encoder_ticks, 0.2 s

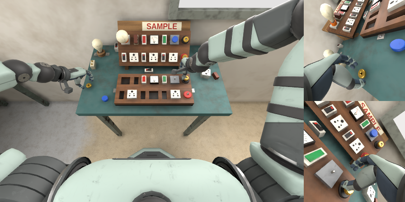R joints 134 9 20 112 21 14 -1, 537 -153 53, 0 0 -100, 100 0 0, 44, tips 15 6 105, 20 62 106, 5 63 105, -8 34 55. L joints 138 63 17 109 21 -4 -79, 488 324 34, 1 0 -100, -86 50 -1, 42, tips 12 -12 104, 20 -67 105, 5 -67 105, -8 -34 55. Torso joints 658. Base. Head 0 63. Camera 117 2 571, 45 0 -89, 0 -100 0
3572,2151,2273,3325,2289,2207,2032,44,15,6,105,20,62,106,5,63,105,-8,34,55,3623,2761,2246,3293,2282,2000,1148,42,12,-12,104,20,-67,105,5,-67,105,-8,-34,55,658,0,0,2048,2048,2765

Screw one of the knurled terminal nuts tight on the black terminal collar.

3572,2174,2253,3318,2272,2205,2001,34,14,17,105,20,62,106,5,63,105,-8,34,54,3623,2760,2247,3295,2283,2002,1150,42,12,-12,104,20,-67,105,5,-67,105,-8,-34,55,658,0,0,2048,2048,2765
